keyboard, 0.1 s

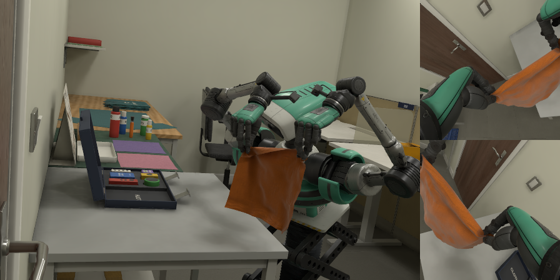R 137 273 1346, -4 100 -7, -56 -8 -82, 0, tips 15 36 125, 25 48 125, 7 49 126, -10 43 56, -22 41 51. L 271 241 1198, -7 100 -4, 86 8 51, 0, tips 14 -38 125, 24 -47 125, 5 -47 125, -10 -43 56, -22 -42 51. Base. Camera 541, 2 19 98, 99 -12 0

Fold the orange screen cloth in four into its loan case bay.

-
